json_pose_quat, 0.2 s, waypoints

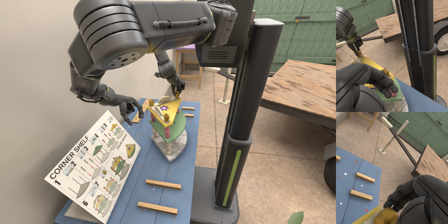R 240 -109 284, 1 -1 -100, -41 -91 1, 21, tips 13 21 104, 20 55 105, 5 56 106, -8 34 51, -18 34 46. L 327 285 372, -39 17 -91, 41 91 -1, 40, tips 13 -13 104, 20 -65 106, 6 -66 105, -8 -34 56, -18 -33 50. Base. Camera 87 742 729, 20 -81 -55, -98 -21 -4
{"right": {"position": [0.240, -0.109, 0.284], "rotation": [0.004, 0.978, -0.207, 0.003], "gripper": 0.021, "thumb": [0.013, 0.021, 0.104], "index": [0.020, 0.055, 0.105], "middle": [0.005, 0.056, 0.106], "ring": [-0.008, 0.034, 0.051], "little": [-0.018, 0.034, 0.046]}, "left": {"position": [0.327, 0.285, 0.372], "rotation": [0.213, -0.204, -0.955, -0.042], "gripper": 0.040, "thumb": [0.013, -0.013, 0.104], "index": [0.020, -0.065, 0.106], "middle": [0.006, -0.066, 0.105], "ring": [-0.008, -0.034, 0.056], "little": [-0.018, -0.033, 0.050]}, "base": [0.000, 0.000, 0.000]}

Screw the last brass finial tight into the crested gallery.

{"right": {"position": [0.240, -0.108, 0.285], "rotation": [0.001, 0.752, -0.659, 0.001], "gripper": 0.006, "thumb": [0.014, 0.032, 0.102], "index": [0.019, 0.050, 0.104], "middle": [0.005, 0.049, 0.103], "ring": [-0.008, 0.034, 0.049], "little": [-0.018, 0.034, 0.044]}, "left": {"position": [0.327, 0.284, 0.372], "ring": [-0.008, -0.034, 0.055], "little": [-0.018, -0.032, 0.049]}, "base": [0.001, 0.000, -0.001]}
